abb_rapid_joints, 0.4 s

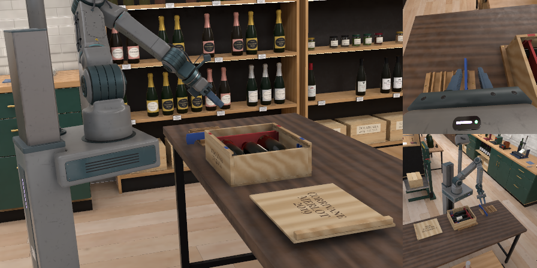R joints -84 50 -77 141 -53 -24 -77, 503 74 975, 66 -17 -73, -26 -97 0, 38. Torso joints 552. Base. Camera -413 -1408 1306, 48 84 -25, 86 -50 -5
MoveAbsJ [-83.5,49.9,-76.9,140.5,-53.5,-24.4,-77.5], vmax, fine, tool0;
g_MoveTo 37.6;
Set_torso [551.8];
Set_base [0.0,0.0,0.0];

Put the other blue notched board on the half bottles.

MoveAbsJ [-82.3,58.9,-70.8,137.9,-45.4,-26.7,-75.3], vmax, fine, tool0;
